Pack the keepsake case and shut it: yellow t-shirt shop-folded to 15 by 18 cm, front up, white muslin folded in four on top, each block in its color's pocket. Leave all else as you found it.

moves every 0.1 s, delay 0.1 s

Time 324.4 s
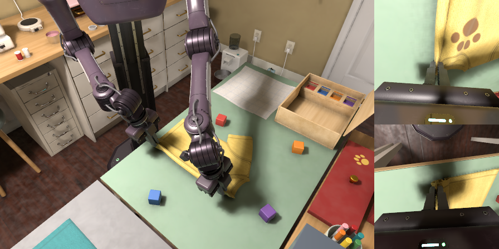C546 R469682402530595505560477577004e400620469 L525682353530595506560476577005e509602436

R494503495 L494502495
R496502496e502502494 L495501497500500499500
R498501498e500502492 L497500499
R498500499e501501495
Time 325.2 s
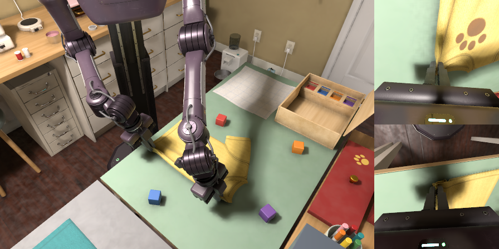C546 R466684399532595506559475576004e402621467 L522684350532595506559475577005e505595429

hold
L500498503
hold
hold
hold
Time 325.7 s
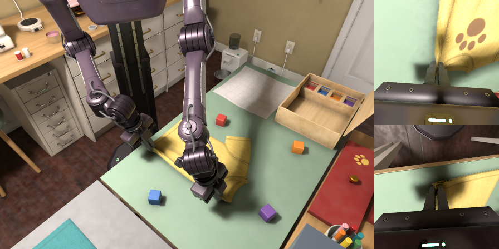C546 R466684399532595506559475576004e402621467 L522684350532595506559475577005e505596430

R499500501500500499512 L500498503500500500511
hold
R500499501500500500500
hold
hold
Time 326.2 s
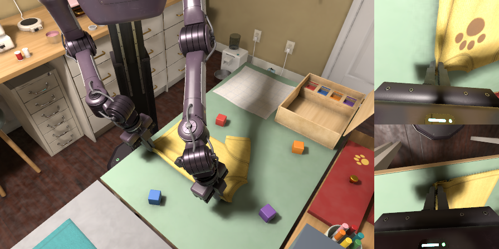C546 R466684399532594506559475576004e402621468 L522684350532595506559475577012e505596430

hold
R500500501
hold
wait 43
Re496503491
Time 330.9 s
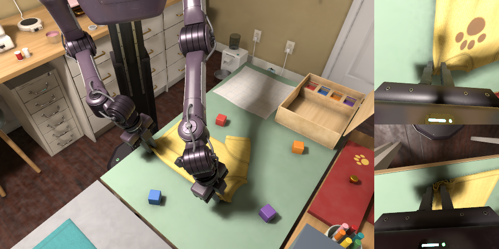C546 R466684399532594506559475576016e402621468 L522684350532595506559475577016e505596430

Re491505483
Re489504480
Re488503478 L500499501
Re485503475
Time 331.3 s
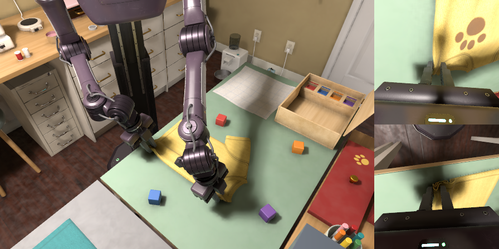C546 R466684399532595506559475576016e398622462 L522684350532595506559475577016e505596431

Re484502473
Re483500472
R500499501e481499469
Re481497467
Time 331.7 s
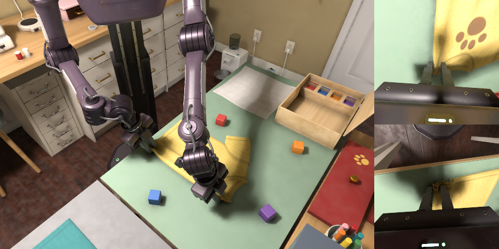C546 R466684399532595506559475576016e390623452 L522684350532595506559475577016e505596430

Re481494467
Re482492466
Re483490465
Re485488465
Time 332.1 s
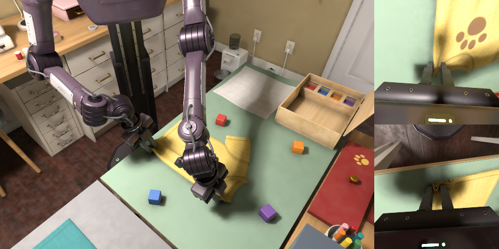C546 R466684399532595506559475576016e380620438 L522684350532595506559475577016e505596430

Re487486465
Re489485466
Re492483467
R500499501500500500508e495486475 L500498503500500500508
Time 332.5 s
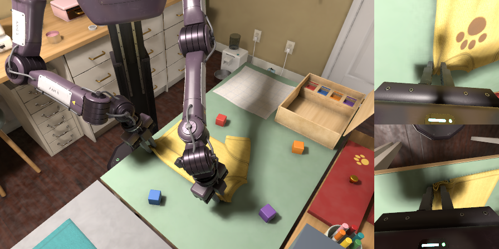C546 R466684399532595506559475576016e374614424 L522684350532595506559475577016e505596430

Re499493487
hold
L501498503
hold
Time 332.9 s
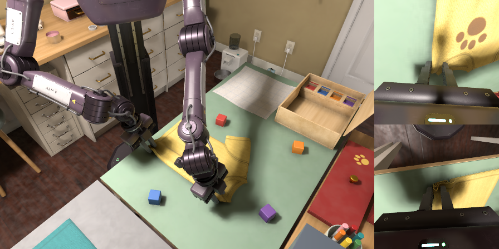C546 R466684398532595506560475576017e372611417 L522684350532595506559475577024e505596430

hold
hold
R500499501 L500497503
R500497501 L500496502
R500495501 L500495502
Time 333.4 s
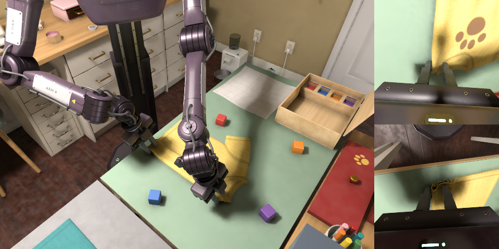C546 R466684399532595506559475576024e372611417 L522684350532595506559475577024e506597431

R499493500 L499492501
R499491499 L499490502
R498490498 L499488501
R499489499 L499488500
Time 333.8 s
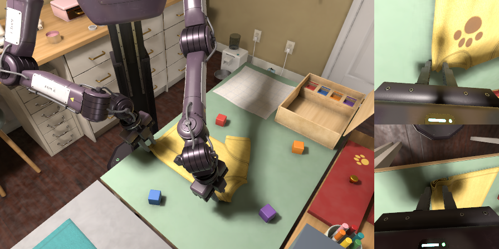C546 R466681398532595506559475576024e371610417 L522681350532595506559475577024e506598432

R499489500 L499489501
R499490500 L499490501
R501492501500500500508 L501491502500500500508
R503494503 L503493504
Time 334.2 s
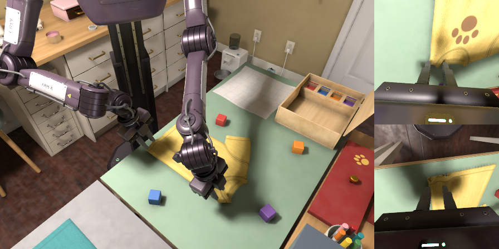C546 R465676397532595506559475576024e371610416 L521676349532595506559475577024e507599433

R505495506499500501516 L505495507499500501516
R507495509498500503500 L507495510498500502500
R510496513498501503500 L510495514498501503500
R513496516498501503500 L512496516498501504500
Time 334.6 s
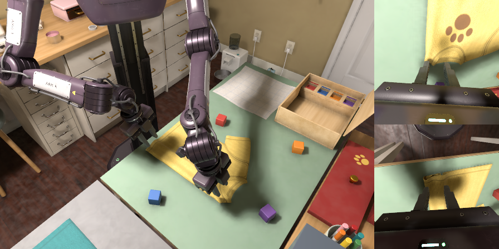C546 R468674400530595505560478577038e373610415 L524674352530595505560478577038e510603437

R513496517497500504500 L514496517497501504500
R515496517496501504500 L515496518497501504500
R515497519497501505500 L515497519497500504500
R515497520497501505500e530504499 L515497520497501505500
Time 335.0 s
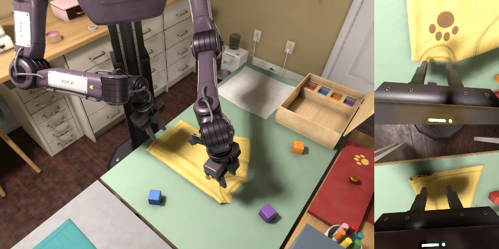C546 R474673407524597500562484577040e381613416 L530673359524597500562485577040e515610448

R516497520497501505500e531500494 L516497520497501505500
R516497520497501505500e532494487 L516497519497501504500
R515497518497501504500e533486477 L514497518497501504500
R513497517497500504500e534478469 L513498517497501504500
